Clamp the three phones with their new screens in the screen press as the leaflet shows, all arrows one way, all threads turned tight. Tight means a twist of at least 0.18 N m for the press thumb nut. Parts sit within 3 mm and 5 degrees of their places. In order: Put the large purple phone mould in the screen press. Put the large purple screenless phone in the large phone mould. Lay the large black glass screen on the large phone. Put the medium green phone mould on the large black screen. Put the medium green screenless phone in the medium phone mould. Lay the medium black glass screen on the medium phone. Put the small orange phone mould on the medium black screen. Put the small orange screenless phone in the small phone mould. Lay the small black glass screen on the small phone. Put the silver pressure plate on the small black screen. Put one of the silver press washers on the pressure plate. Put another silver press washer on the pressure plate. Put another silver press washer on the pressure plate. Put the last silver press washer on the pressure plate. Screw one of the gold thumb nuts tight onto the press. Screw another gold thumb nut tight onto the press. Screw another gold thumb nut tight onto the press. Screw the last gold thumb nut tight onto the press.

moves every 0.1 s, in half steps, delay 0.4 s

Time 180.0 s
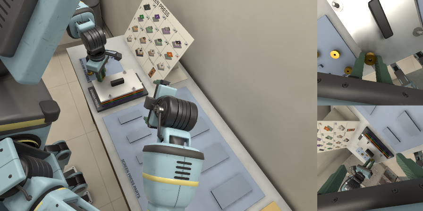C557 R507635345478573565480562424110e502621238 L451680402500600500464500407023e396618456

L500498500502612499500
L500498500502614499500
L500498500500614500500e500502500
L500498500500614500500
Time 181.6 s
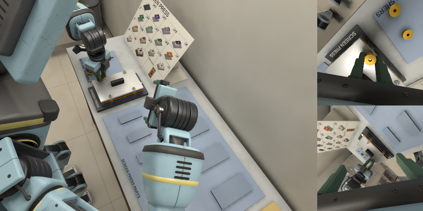C557 R507635345478573565480562424110e502620238 L451680402500600500557500582023e397624457

L500498500500500500509
hold
hold
L500500500501492502500
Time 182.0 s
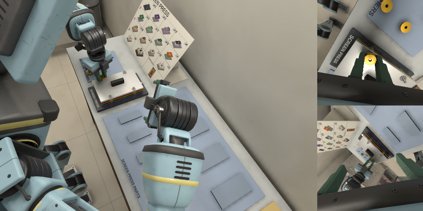C557 R507635345478573565480562424110e502620238 L451680402500600500561500579023e397624457

L500500500500454500500
L500500500500412500500e500492500
L498502501500390500500
L500500500500388500500
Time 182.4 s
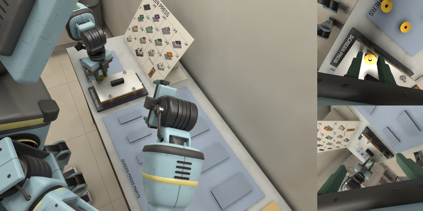C557 R507635345478573565480562424110e502620238 L451680402500600500561500579032e397624457

L500498500500388500500e499488498
Re500500500 L500500500500386500500
L500500500500386500500
L499504498498388501500e500494500
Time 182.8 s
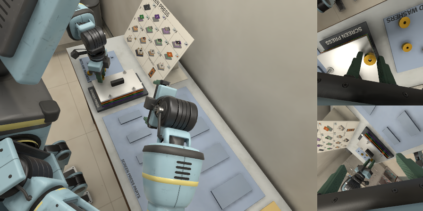C557 R507635344478573565479562424110e502621238 L451680402500600500501500600032e397623457

L501496502499388498500
L500500500500386500500
L500500500500386500500
L500500500500388500500e502492499
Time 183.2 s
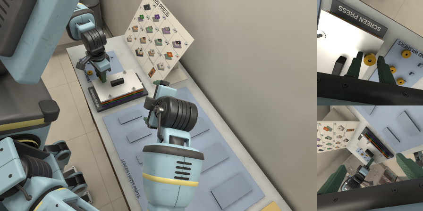C557 R507635345478573565479562424110e502621238 L451680402500600500427500568032e397622457

Re500500500 L500500500500388500500
L499500498500386500500
L502496499499386498500
L500504500498388501500
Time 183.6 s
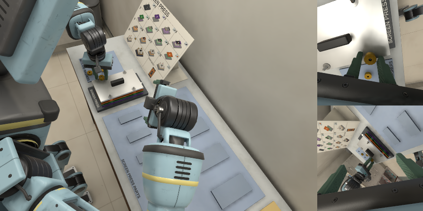C557 R507635345479573565480562424110e502621238 L452680402500600500400500491032e397621456

L501500502498388501500e500490500
L500500500500388500500
L499500498500386500500
L499500498499386498500
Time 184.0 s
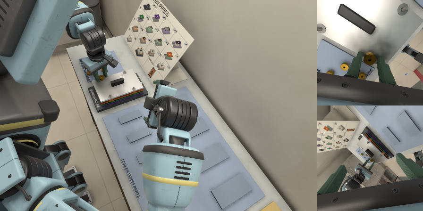C557 R506635345478573565480562424110e502621238 L451680402500600500440500420032e397618456

L500500500499388498500e499490498
L501500502500388500500
L500500500500386500500e500486497
L500502500498386501500
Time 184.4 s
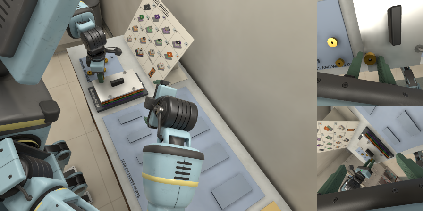C557 R506635344479573565480562424110e502621238 L451680402500600500519500402032e397617456

L500498500499386498500e499490498
L500500500500396500500
L500500500500434500500
hold
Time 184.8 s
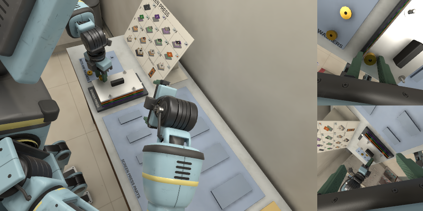C557 R507635345478573565480562424110e502621238 L451680402500600500591500458032e397614455

L500500500500496500500
L500500500500500500494
hold
L500500500500500500494
